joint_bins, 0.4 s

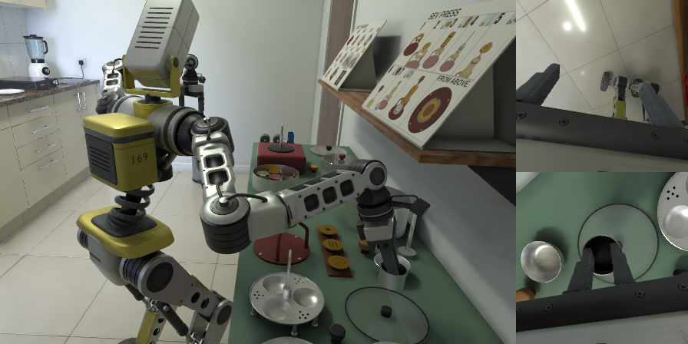R joints 110 135 -96 110 -118 87 -133, 138 -666 105, 11 -38 -92, -96 -28 0, 24. L joints 123 58 -109 91 -73 99 -148, 451 330 235, 0 0 -100, 0 -100 0, 110. Torso joints 332. Base. Camera -513 -813 534, 73 58 -36, 63 -77 4

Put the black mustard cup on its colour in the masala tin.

132 108 111 174 124 143 179 66 128 128 128 128 128 128 128 255 127 128 128 128
